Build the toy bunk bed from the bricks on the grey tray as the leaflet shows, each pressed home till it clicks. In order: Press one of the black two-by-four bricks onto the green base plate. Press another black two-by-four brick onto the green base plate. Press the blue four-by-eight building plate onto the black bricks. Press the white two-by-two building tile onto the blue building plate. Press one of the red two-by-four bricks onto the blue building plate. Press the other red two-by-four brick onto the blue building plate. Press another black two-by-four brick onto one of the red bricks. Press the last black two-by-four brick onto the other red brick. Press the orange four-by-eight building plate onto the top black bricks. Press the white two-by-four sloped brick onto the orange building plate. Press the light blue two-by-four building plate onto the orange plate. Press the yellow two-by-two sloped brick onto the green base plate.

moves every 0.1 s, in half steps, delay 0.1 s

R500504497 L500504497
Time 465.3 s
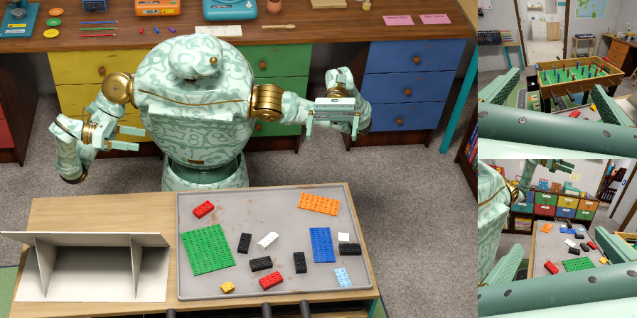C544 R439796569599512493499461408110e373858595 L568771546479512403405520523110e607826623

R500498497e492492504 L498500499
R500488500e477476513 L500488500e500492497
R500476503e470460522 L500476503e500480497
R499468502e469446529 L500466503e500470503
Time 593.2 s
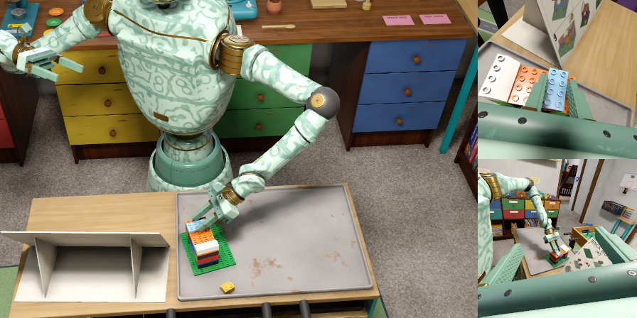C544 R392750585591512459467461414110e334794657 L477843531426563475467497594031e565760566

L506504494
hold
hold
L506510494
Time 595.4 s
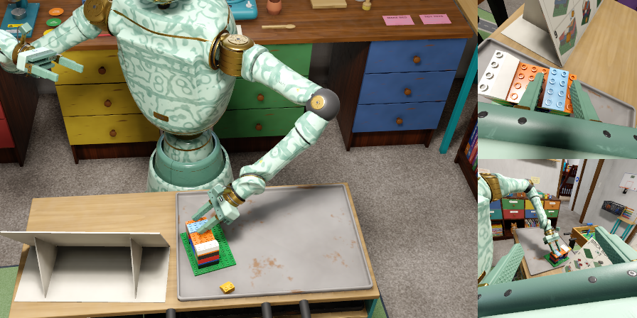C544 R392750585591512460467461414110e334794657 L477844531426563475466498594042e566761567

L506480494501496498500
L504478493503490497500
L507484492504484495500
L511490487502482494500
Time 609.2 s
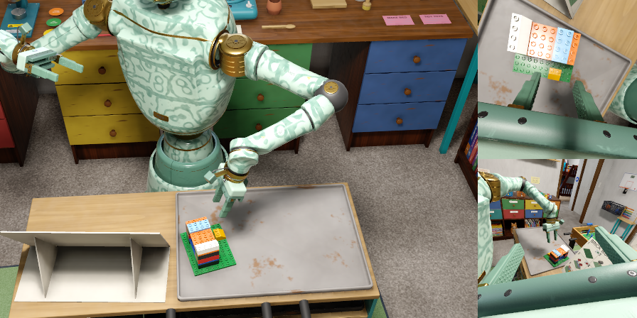C544 R392750585591512460467461414110e334794657 L493832536469594490468500595050e572760575

hold
hold
hold
hold
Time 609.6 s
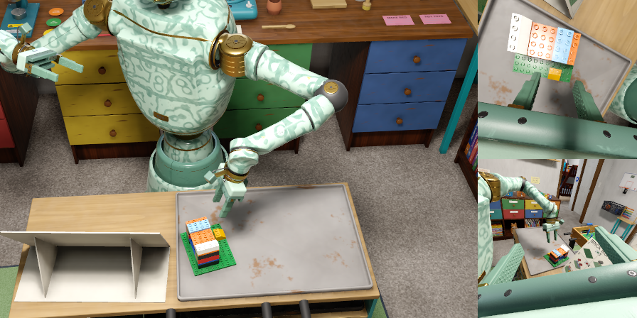C544 R392750585591512459467461414110e334794657 L493832536469594490468500595050e572760575

done
